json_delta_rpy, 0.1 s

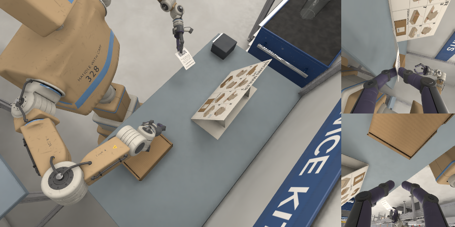R 376 -153 207, -3 50 -87, -100 -6 0, 13, tips 0 -15 146, 0 15 147. L 382 326 151, 31 -90 -31, 31 -21 93, 0, tips 0 6 145, 0 -5 146. Base. Camera 520 -390 1049, -10 34 -93, 97 25 -1

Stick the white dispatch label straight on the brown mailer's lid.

{"right": {"position": {"x": -0.3, "y": -0.5, "z": 0.0}, "grip": 0.11}, "left": {"position": {"x": -0.3, "y": -0.5, "z": 0.3}}, "base": {"forward": -14.2, "left": -21.3, "turn_left": -0.4}}
